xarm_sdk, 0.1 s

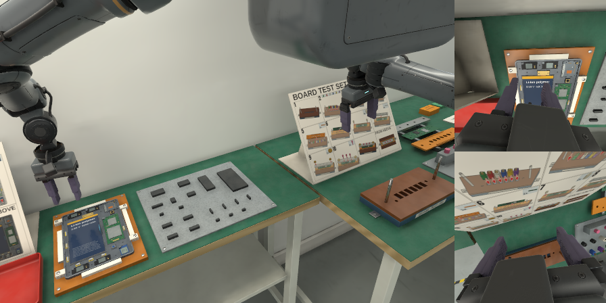R 238 -351 175, 1 -20 -98, -4 -98 20, 94. L 449 514 90, -3 1 -100, -22 -98 0, 45. Base. Camera -362 405 587, 78 -38 -49, -46 -89 -6
right.set_servo_cartesian([238.5, -350.7, 174.7, 168.2, -0.9, -2.2])
right.set_gripper_position(850)
left.set_servo_cartesian([448.5, 514.1, 90.0, -179.9, 2.1, -12.8])
left.set_gripper_position(406)
base.move(0.0, 0.0, 0.0)

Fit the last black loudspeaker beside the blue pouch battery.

right.set_servo_cartesian([238.3, -350.8, 174.5, 168.2, -0.9, -2.2])
left.set_servo_cartesian([409.3, 510.5, 113.9, -180.2, 5.2, -29.3])
left.set_gripper_position(768)
base.move(0.1, 0.1, 0.0)
